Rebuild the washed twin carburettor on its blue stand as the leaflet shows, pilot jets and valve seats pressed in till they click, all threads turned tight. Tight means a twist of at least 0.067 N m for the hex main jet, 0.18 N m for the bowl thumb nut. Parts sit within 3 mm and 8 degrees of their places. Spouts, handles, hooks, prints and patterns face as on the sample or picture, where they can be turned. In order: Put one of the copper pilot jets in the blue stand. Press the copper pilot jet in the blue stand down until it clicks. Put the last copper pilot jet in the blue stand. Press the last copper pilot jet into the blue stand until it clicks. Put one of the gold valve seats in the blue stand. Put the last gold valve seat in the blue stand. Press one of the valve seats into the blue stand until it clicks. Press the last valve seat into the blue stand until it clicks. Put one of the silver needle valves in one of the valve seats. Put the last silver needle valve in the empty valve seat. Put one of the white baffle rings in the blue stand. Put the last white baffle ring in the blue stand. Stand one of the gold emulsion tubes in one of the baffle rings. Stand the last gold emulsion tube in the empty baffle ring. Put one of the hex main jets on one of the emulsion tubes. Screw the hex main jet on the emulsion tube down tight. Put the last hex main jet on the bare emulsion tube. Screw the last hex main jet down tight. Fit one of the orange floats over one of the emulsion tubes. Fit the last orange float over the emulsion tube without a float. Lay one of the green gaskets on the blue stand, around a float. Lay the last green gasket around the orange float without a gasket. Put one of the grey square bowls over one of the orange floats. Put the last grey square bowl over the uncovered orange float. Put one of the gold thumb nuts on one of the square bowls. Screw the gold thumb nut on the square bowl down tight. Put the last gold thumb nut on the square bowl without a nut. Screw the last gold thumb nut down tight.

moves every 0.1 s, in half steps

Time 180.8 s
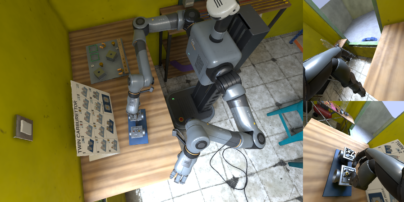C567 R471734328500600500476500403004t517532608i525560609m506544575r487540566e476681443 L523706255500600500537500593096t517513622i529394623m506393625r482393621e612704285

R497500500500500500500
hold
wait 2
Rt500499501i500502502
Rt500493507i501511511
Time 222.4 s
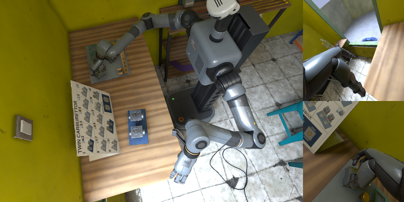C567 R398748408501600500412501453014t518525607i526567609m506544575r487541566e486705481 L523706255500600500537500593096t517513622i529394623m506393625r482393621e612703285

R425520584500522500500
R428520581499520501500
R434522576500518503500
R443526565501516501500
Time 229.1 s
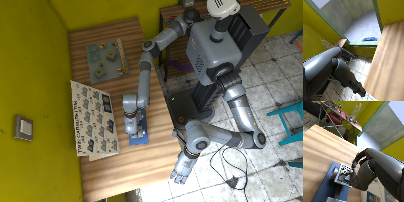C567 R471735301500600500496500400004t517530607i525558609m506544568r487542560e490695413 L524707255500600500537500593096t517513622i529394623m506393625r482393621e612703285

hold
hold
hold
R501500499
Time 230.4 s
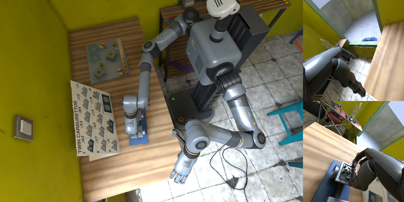C567 R471739301499600500495500400004t517530607i525558609m506544568r487542560e491697413 L523706255500600500537500593096t517513622i529394623m506393625r482393621e612703285

R500508500500500500500i499496498m500500499r500500499
R499510501
R500508500
hold
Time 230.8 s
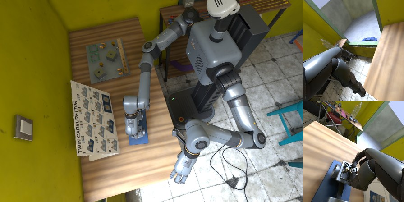C567 R471740301500600500495500400004t517530607i525558609m506544567r487542560e491697413 L523706255500600500537500593096t517513622i529394623m506393625r482393621e612703285

hold
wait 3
Rt500502500i500498499
Rt500500499i500499500
Rt500499500i500501500
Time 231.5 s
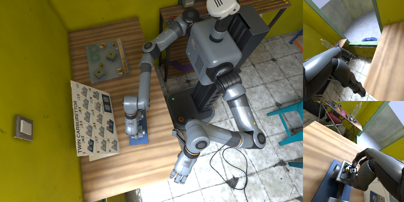C567 R471740301500600500495500400005t517529607i525558609m506544567r487542560e491697413 L523706255500600500537500593096t517513622i529394623m506393625r482393621e612703285

Rt500498500i500502500
Rt500497500i500503500
Rt500496500i501508500m500500504r500499503
Rt500498500m500500506r500499505
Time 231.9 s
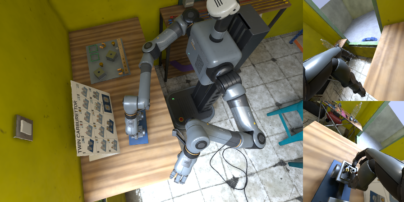C567 R471740301500600500495500400010t517526607i525561609m506544568r487541560e491697413 L523706255500600500537500593096t517513622i529394623m506393625r482393621e612703285

Rm500500506r500499505
Rt500501500m500500504r500500504
hold
hold
Rm500500501
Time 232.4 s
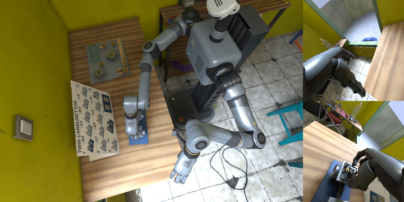C567 R471740301500600500495500400012t517526607i526566609m506544574r487541566e491697413 L523706255500600500537500593096t517513622i529394623m506393625r482393621e612703285

R500490503
R498476504
R495472521
R487478551
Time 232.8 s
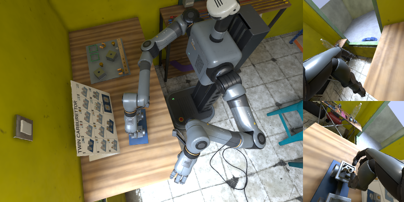C567 R470736304499600500495500400012t517526607i526566609m506544575r487541566e489697415 L524707255500600501537500593096t517513622i529394623m506393625r482393621e612703285

R478490576
R473500594501498499500e463518589
R470508605e467518599
R468512612501498499500
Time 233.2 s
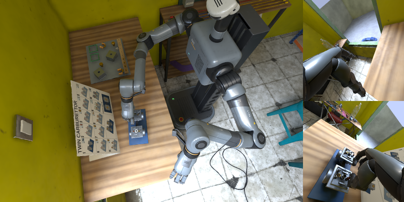C567 R464736325499600499496499400012t517526607i526566609m506544575r487541566e482701434 L523706255500600501538500593096t517513622i529394623m506393625r482393621e612703285

R467514616
R465514621500496497500
R465516621
R464516622501498499500
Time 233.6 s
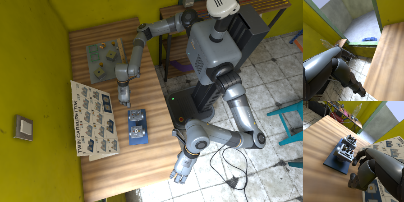C567 R456739351500600499498499400012t517526607i526566609m506544575r487541566e480706458 L523706255500600500538500593096t517513622i529394623m506393625r482393621e612703285

R465516621
R465516621501498499500
R465514621e524490593
R465514621501498499500
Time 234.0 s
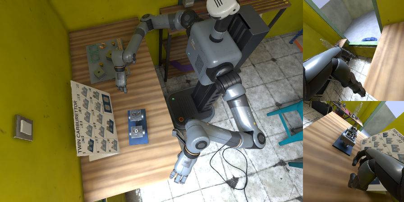C567 R448742377500600499499499400012t517526607i526566609m506544575r487541566e485706479 L523706255500600501538500593096t517513622i529394623m506393625r482393621e612703285

R465514621
R465514621500498500500
R465514621
R465514618501498499500
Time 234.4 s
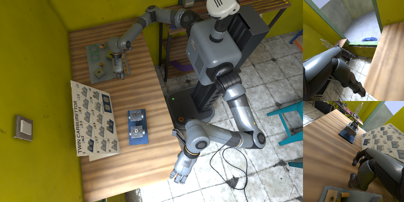C567 R440745403500600498500498400012t517526607i526566609m506544575r487541566e493703496 L523706255500600500538500593096t517513622i529394623m506393625r482393621e612703285

R464514619501498499500
R464514619501498499500
R465514621501498499500e526476536
R467512619
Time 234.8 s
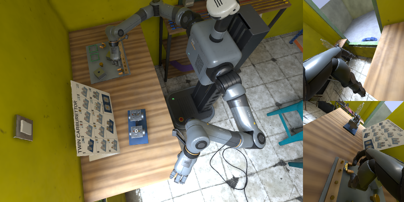C567 R432749430500600499502499400012t517526607i526566609m506544575r487541566e500699506 L523706255500600500537500593096t517513622i529394623m506393625r482393621e612703285

R465512618500498500500
R465514618
R467516611503498500500
R470516608503498500500
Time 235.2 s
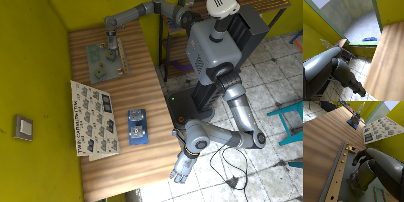C567 R425752455500600498503498400012t517526607i526566609m506544575r487541566e504698509 L523706255500600500537500593096t517513622i529394623m506393625r482393621e612703285

R473518597
R476522583
R481526559
R491532531
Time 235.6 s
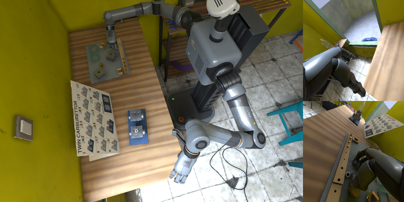C567 R420757470501600498503498400012t517526607i526566609m506544575r487541566e502699508 L523706255500600500537500593096t517513622i529394623m506393625r482393621e612703285

R498526510
R501512501
R500502500
hold
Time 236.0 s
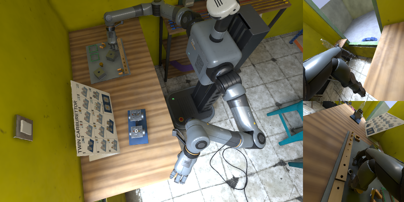C567 R420760471500600499503499400012t517526607i526566609m506544575r487541566e502701507 L524706255500600500537500593096t517513622i529394623m506393625r482393621e612703285

hold
hold
R501508499t500499500i500501500
R500514497500498500500
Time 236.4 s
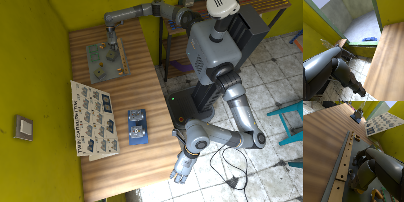C567 R420761471501600499504499400013t517526607i526567609m506544575r487541566e502701507 L524706255500600500537500593096t517513622i529394623m506393625r482393621e612703285

R500516497i500501500
R500514500e496496498
Re497496500
hold
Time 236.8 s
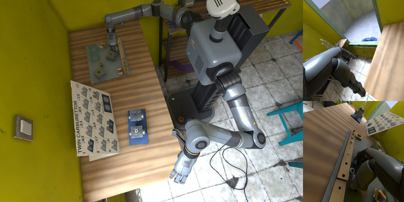C567 R420763471501600499504499400013t517525607i526567609m506544575r487541566e502701506 L523706255500600500537500593096t517513622i529394623m506393625r482393621e612703285

R500500500
hold
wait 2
Rt500505500i499495500
hold
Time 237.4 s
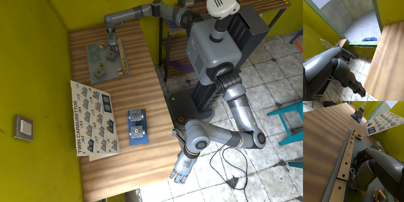C567 R420763471501600499504499400013t517526607i526567609m506544575r487541566e502701506 L523706255500600500537500593096t517513622i529394623m506393625r482393621e612703285

Ri499495500
Ri499495500
Ri499495500
Rt500501500i499495500
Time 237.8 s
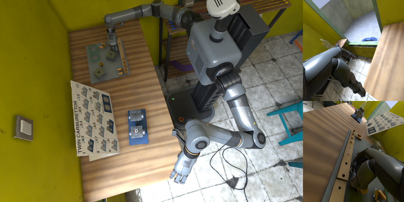C567 R420763471500600499504499400005t517530607i525560609m506544575r487541566e502701506 L523706255500600500537500593096t517513622i529394623m506393625r482393621e612703285

Rt500498500i500499499
Rt501501499i500498498m500500498r500500499
Rt501502499m500500497r500500497
Rt501503499i500497499m500500497
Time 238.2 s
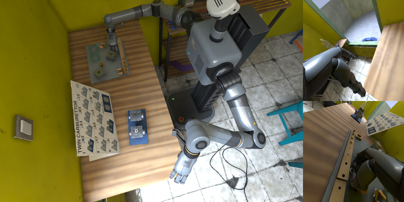C567 R420763471500600499504499400004t517530607i525558608m506544573r487541565e502701506 L523706255500600500537500593096t517513622i529394623m506393625r482393621e612703285

Rm500500497r500500497
Rm500500497r500500497
Rm500500497
R500494500t500503499m500500497r500501498
